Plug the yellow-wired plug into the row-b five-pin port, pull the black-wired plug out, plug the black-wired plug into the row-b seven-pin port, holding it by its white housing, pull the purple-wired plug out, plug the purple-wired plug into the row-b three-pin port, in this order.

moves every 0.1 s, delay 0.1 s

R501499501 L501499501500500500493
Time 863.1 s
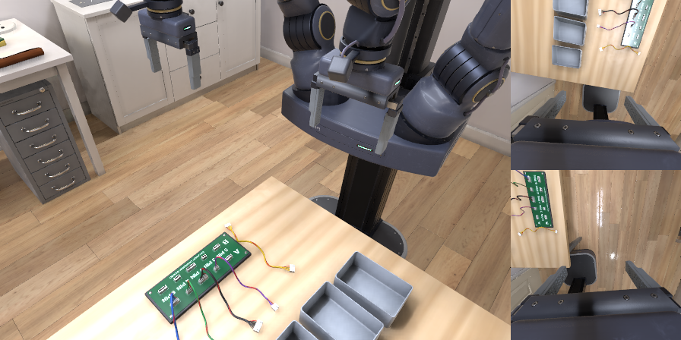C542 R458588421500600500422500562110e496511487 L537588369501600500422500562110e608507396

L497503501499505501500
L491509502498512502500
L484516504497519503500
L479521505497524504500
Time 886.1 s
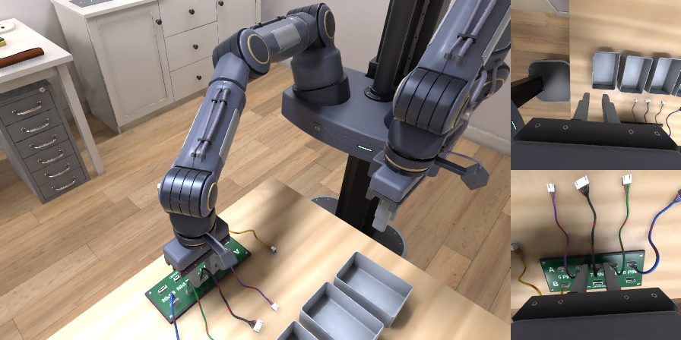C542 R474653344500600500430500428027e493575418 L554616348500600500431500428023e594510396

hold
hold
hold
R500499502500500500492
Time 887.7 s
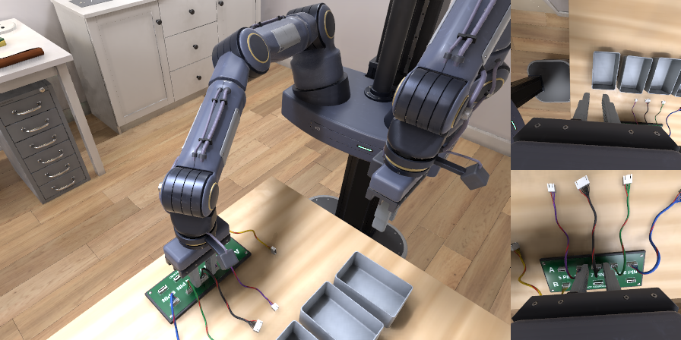C542 R474654344500600500430500428027e493574418 L554616348500600500431500428023e594510396

hold
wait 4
R500499501
R500500500499500500500
hold
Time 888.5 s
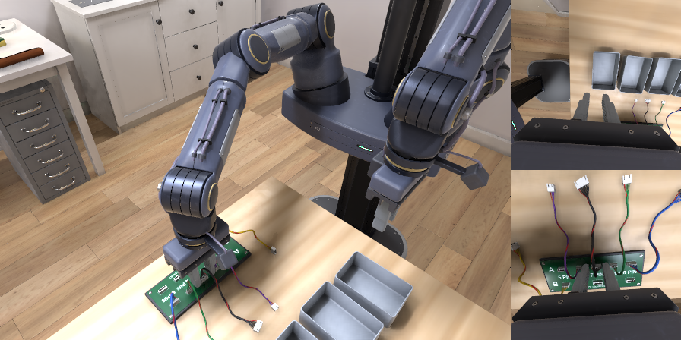C542 R474654344500600500430500428025e493575418 L554616348500600500431500428023e594510396

hold
hold
R500499502500500500492
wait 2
R501499501500500500492
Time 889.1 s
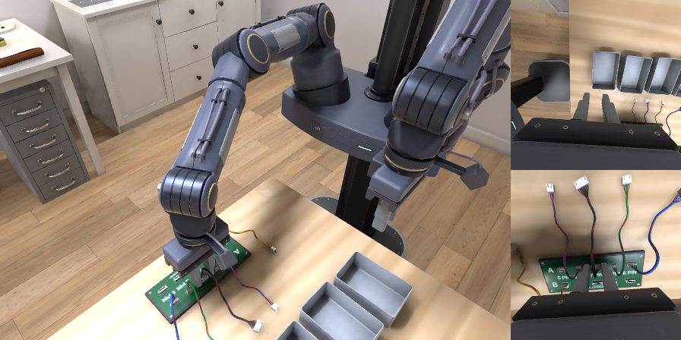C542 R474654344500600500430500428018e493575418 L554616348500600500431500428023e594510395

R501499501500500500492
hold
R501499501500500500493
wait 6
R501497501
R500495501
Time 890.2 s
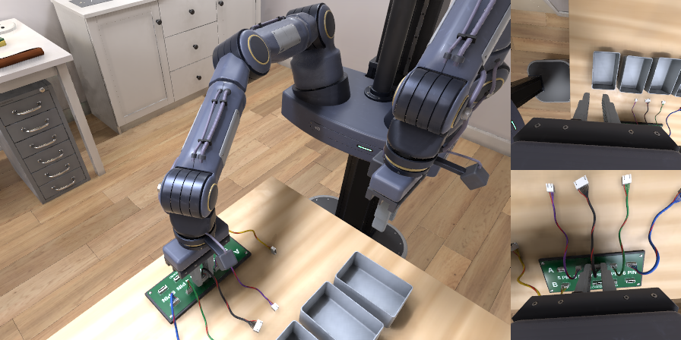C542 R474654344500600500430500428017e493575418 L554616348500600500431500428023e594510396

R500492501
R501489501
R501490501
R501497502
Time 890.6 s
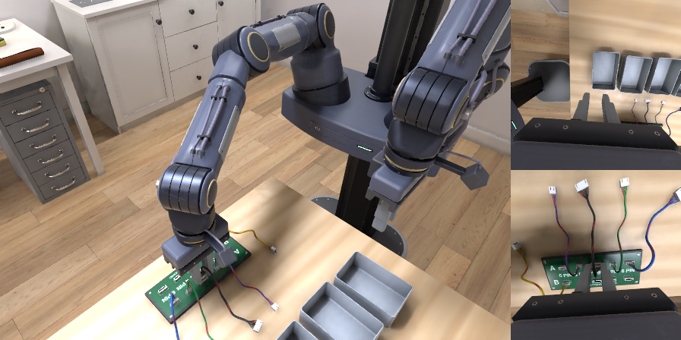C542 R474651344500600500430500428017e493574418 L554616348500600500431500428023e594510396

L500500501
hold
R499499502
R495497507
R490496512
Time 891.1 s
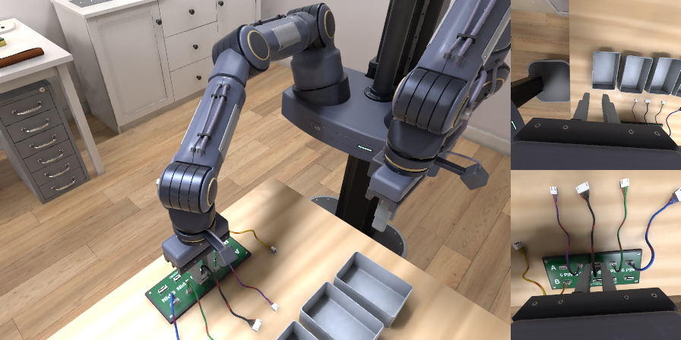C542 R474651344500600500430500428017e493573418 L554616348500600500431500428023e594510396

R486497515
R485500515
R489503512
R496503506
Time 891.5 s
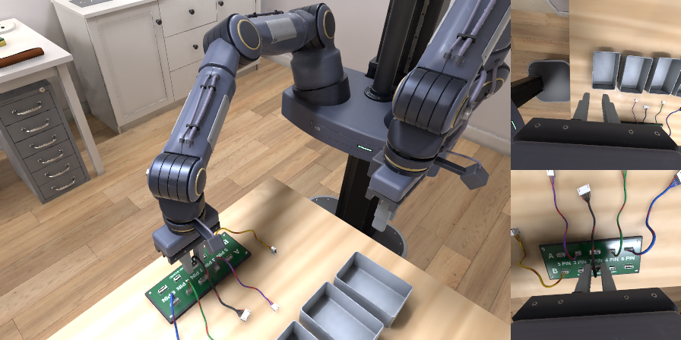C542 R469650349500600500430500428017e488569422 L554616348500600500431500428023e594510396

R499502503
hold
hold
R501499501
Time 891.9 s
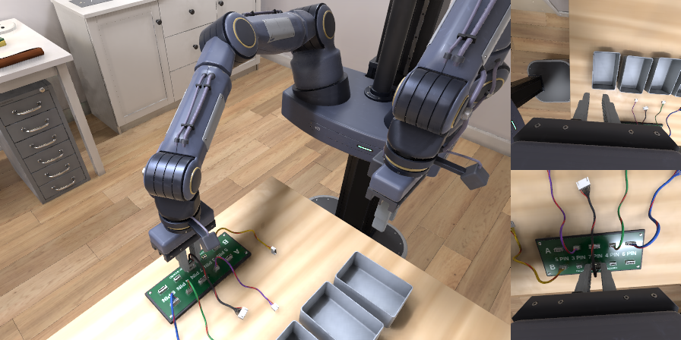C542 R467652351500600500430500428017e487569423 L554616348500600500431500428023e594510396

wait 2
R501500501
R501502500
R501503501
R501504501
R501504502
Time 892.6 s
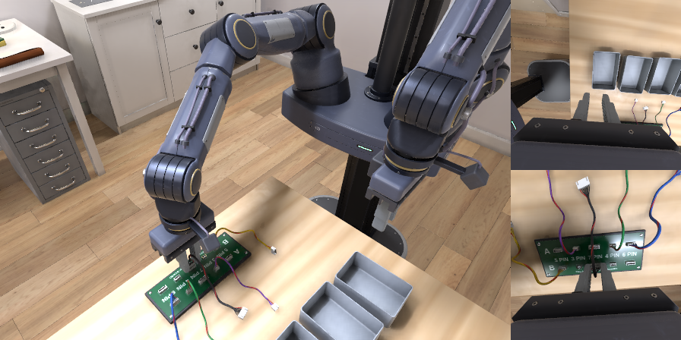C542 R467652351500600500430500428017e487569423 L554616348500600500431500428023e594510396

R502505503
R501505502
R500506501
R501507502
